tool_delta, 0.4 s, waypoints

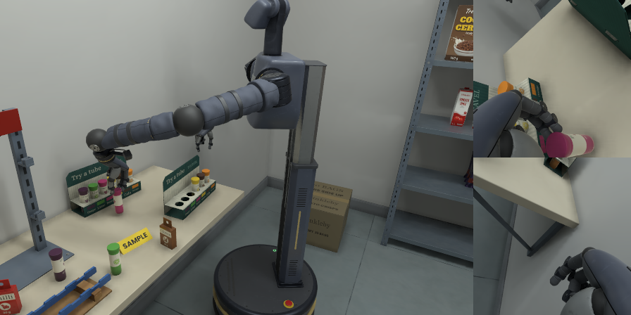R -146 659 1660, 0 100 0, -79 0 -62, 34, tips 15 13 124, 15 80 125, 7 43 75, -10 40 66, -21 39 59. L -409 601 1085, -16 98 -14, -32 -18 -93, 27, tips 15 -23 125, 24 -66 126, 7 -65 126, -10 -40 65, -21 -39 59. Base. Camera 1502, 1 39 92, 100 -4 0

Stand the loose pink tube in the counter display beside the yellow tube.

R500500500t500500500m500500499r500500500l500500500 L498503480500500500485t500490498i499503499m499507497r500500496l501499496 B500500500
